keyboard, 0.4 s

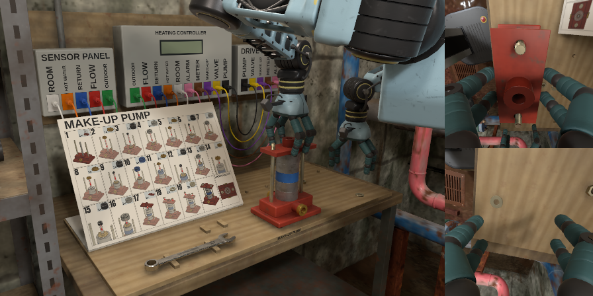R 381 373 1101, 0 100 0, -77 0 64, 89, tips 18 -52 131, 19 53 131, -19 52 131, -19 -53 131. L 164 268 933, 1 100 1, -59 0 81, 57, tips 18 36 130, 19 -36 131, -19 -37 131, -19 36 131. Base. Camera 464, 0 28 96, 100 0 0

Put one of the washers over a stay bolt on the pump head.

R> d17 f34 s19 x38 thumb 0 18 -17 index 0 -17 -15 middle 0 -18 -17 ring 0 17 -16 L> a4 r26 s2 e1 z12 thumb 0 4 1 index 0 -4 0 middle 0 -3 0 ring 0 4 0
